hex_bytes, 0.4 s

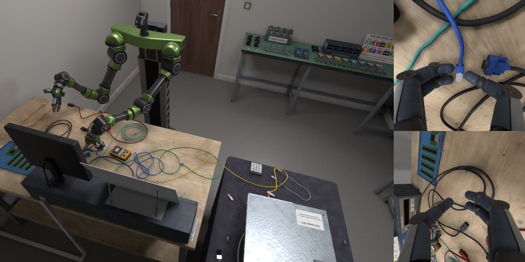R -899 1098 1229, -15 81 -57, -21 53 82, 22, tips 0 -20 145, 12 19 146, -12 19 147. L -587 1247 1001, -5 100 -3, -87 -5 -49, 17, tips 0 17 129, 12 -17 131, -12 -17 131. Base. Camera 2107, 6 70 71, 100 -8 0

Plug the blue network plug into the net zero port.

800800800800800800D45800800800800800800800800800800800800800800800FFF8007D57FD80082A7F780081F803800800800
